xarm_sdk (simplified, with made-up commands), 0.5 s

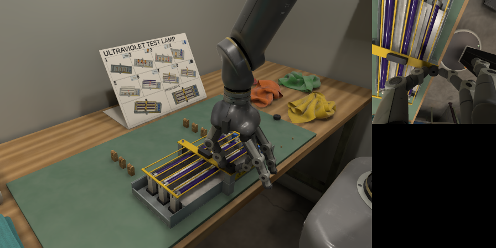R 402 -13 111, -3 0 -100, -97 -26 3, 22, tips 0 -24 175, 30 97 176, 0 21 177, -30 100 175. Base. Camera 81 494 565, 60 -63 -50, -72 -69 1
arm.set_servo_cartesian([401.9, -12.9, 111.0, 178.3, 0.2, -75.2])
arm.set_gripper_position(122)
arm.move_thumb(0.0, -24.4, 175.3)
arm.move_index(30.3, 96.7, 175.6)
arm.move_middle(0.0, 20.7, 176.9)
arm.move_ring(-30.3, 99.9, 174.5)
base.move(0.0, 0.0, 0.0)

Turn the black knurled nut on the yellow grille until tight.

arm.set_servo_cartesian([402.2, -11.7, 111.9, 178.2, 0.2, -107.3])
arm.set_gripper_position(147)
arm.move_thumb(0.0, -27.2, 175.3)
arm.move_index(30.3, 97.1, 175.1)
arm.move_middle(0.0, 23.2, 177.2)
arm.move_ring(-30.3, 100.1, 174.7)
